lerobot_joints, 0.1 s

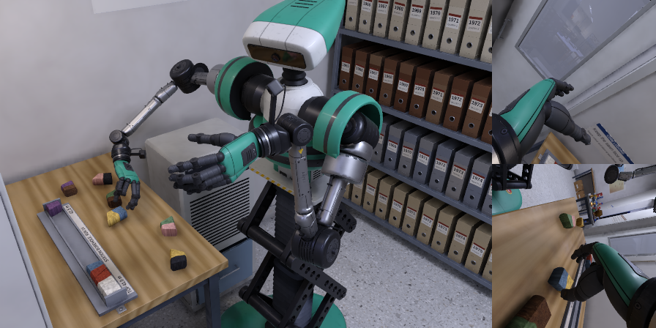R joints -26 85 -3 90 151 -52 -149, 395 -406 57, 55 17 -82, -14 98 10, 68, tips 15 5 125, 24 88 126, 7 88 125, -9 40 66, -21 39 59. L joints 40 12 5 136 26 -90 93, 492 173 520, 61 -78 -12, -78 -62 8, 96, tips 15 12 123, 21 -106 124, 4 -106 125, -13 -107 122, -28 -104 102. Torso joints 325. Base. Camera 878 802 924, -56 -66 -51, -76 65 -1
{"right_j1.pos": -26.0, "right_j2.pos": 84.8, "right_j3.pos": -2.5, "right_j4.pos": 89.9, "right_j5.pos": 150.9, "right_j6.pos": -52.4, "right_j7.pos": -149.0, "right_grip.pos": 71, "right_thumb_x.pos": 14.8, "right_thumb_y.pos": 4.8, "right_thumb_z.pos": 124.6, "right_index_x.pos": 24.1, "right_index_y.pos": 88.1, "right_index_z.pos": 125.5, "right_middle_x.pos": 6.5, "right_middle_y.pos": 88.0, "right_middle_z.pos": 125.4, "right_ring_x.pos": -9.5, "right_ring_y.pos": 40.2, "right_ring_z.pos": 65.7, "right_little_x.pos": -21.4, "right_little_y.pos": 38.6, "right_little_z.pos": 59.3, "left_j1.pos": 39.7, "left_j2.pos": 11.9, "left_j3.pos": 4.8, "left_j4.pos": 136.0, "left_j5.pos": 26.1, "left_j6.pos": -90.1, "left_j7.pos": 93.0, "left_grip.pos": 100, "left_thumb_x.pos": 15.1, "left_thumb_y.pos": 12.0, "left_thumb_z.pos": 123.1, "left_index_x.pos": 21.1, "left_index_y.pos": -105.6, "left_index_z.pos": 124.2, "left_middle_x.pos": 4.0, "left_middle_y.pos": -106.2, "left_middle_z.pos": 125.3, "left_ring_x.pos": -12.6, "left_ring_y.pos": -106.9, "left_ring_z.pos": 121.5, "left_little_x.pos": -28.1, "left_little_y.pos": -104.4, "left_little_z.pos": 102.2, "t1.pos": 324.6, "forward.pos": 0.0, "left.pos": 0.0, "turn_left.pos": 0.0}

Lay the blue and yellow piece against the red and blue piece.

{"right_j1.pos": -18.5, "right_j2.pos": 82.5, "right_j3.pos": -8.0, "right_j4.pos": 88.8, "right_j5.pos": 146.7, "right_j6.pos": -52.9, "right_j7.pos": -146.2, "right_grip.pos": 71, "right_thumb_x.pos": 14.7, "right_thumb_y.pos": 5.2, "right_thumb_z.pos": 124.5, "right_index_x.pos": 24.1, "right_index_y.pos": 87.4, "right_index_z.pos": 125.5, "right_middle_x.pos": 6.5, "right_middle_y.pos": 87.4, "right_middle_z.pos": 125.5, "right_ring_x.pos": -9.5, "right_ring_y.pos": 40.2, "right_ring_z.pos": 65.7, "right_little_x.pos": -21.3, "right_little_y.pos": 38.6, "right_little_z.pos": 59.4, "left_j1.pos": 39.8, "left_j2.pos": 11.9, "left_j3.pos": 4.8, "left_j4.pos": 136.0, "left_j5.pos": 26.1, "left_j6.pos": -90.1, "left_j7.pos": 93.0, "left_grip.pos": 100, "left_thumb_x.pos": 15.0, "left_thumb_y.pos": 12.0, "left_thumb_z.pos": 123.1, "left_index_x.pos": 21.1, "left_index_y.pos": -105.6, "left_index_z.pos": 124.2, "left_middle_x.pos": 4.0, "left_middle_y.pos": -106.2, "left_middle_z.pos": 125.3, "left_ring_x.pos": -12.6, "left_ring_y.pos": -106.9, "left_ring_z.pos": 121.5, "left_little_x.pos": -28.1, "left_little_y.pos": -104.4, "left_little_z.pos": 102.2, "t1.pos": 324.6, "forward.pos": 0.0, "left.pos": -0.1, "turn_left.pos": 0.0}
